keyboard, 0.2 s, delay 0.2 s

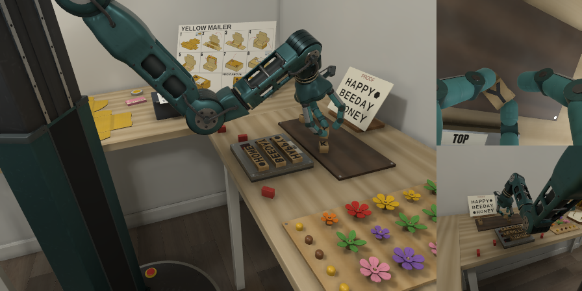R 263 396 757, 40 91 -13, 8 -18 -98, 27, tips 0 -24 152, 16 9 150, -20 11 152. Base. Camera 1317, -4 49 87, 100 9 0

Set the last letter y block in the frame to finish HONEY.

> a44 w1 i1 e10 l1 x15
